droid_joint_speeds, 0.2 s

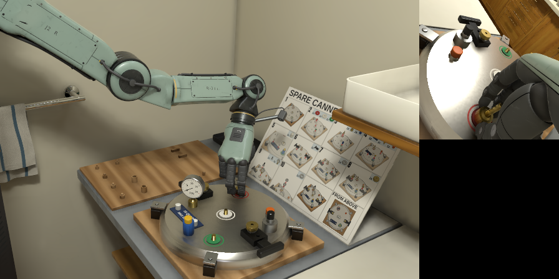R joints 57 45 40 -27 -110 130, 312 -539 78, 0 0 -100, -98 19 0, 19, tips 18 36 148, 31 76 150, 7 72 149, -13 51 67. Torso joints 725. Base. Camera -766 -606 696, 90 13 -41, 15 -99 3

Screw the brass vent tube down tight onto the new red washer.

[-0.05, -0.21, 0.39, -0.20, 0.02, -0.46, 0.80, 0.001, -0.014, 0.000, 0.001, 0.010, 0.001, 0.000, 0.014, 0.001, 0.000, 0.000, 0.000, 0.000, 0.000, 0.000, 0.00]
